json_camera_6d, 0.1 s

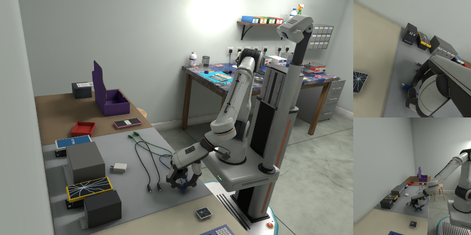R 23 283 1073, -10 92 37, -98 -4 -17, 0, tips 24 56 154, 26 83 156, 9 62 93, -14 58 83, -31 58 75. Base. Camera 727, 8 -90 -44
{"arm": {"position": [0.023, 0.283, 1.073], "rotation": [0.144, 0.380, -0.914, -0.984, -0.041, -0.172], "gripper": 0.000, "thumb": [0.024, 0.056, 0.154], "index": [0.026, 0.083, 0.156], "middle": [0.009, 0.062, 0.093], "ring": [-0.014, 0.058, 0.083], "little": [-0.031, 0.058, 0.075]}, "base": [0.000, 0.000, 0.000]}

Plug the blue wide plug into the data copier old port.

{"arm": {"position": [0.023, 0.285, 1.075], "rotation": [0.143, 0.382, -0.913, -0.984, -0.040, -0.171], "gripper": 0.000, "thumb": [0.024, 0.053, 0.154], "index": [0.025, 0.086, 0.156], "middle": [0.009, 0.062, 0.093], "ring": [-0.014, 0.058, 0.083], "little": [-0.031, 0.058, 0.076]}, "base": [0.000, 0.000, 0.000]}
